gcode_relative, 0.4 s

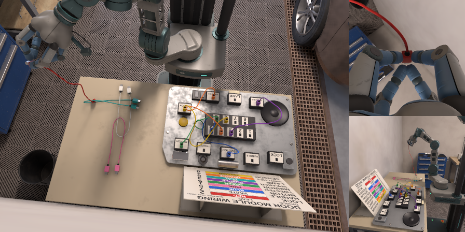R 461 -435 494, 46 -68 -58, 20 -55 81, 11, tips 0 -21 155, 23 0 156, 0 9 150, -10 0 150. Base. Camera 830 6 1074, -38 -3 -93, -11 99 1

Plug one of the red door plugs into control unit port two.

G91 G1 X5.2 Y11.2 Z22.5 A-3.4 B1.0 C3.4 S0.0
M100 (thumb) 0.0 -1.4 1.1
M100 (index) -1.0 1.0 0.0
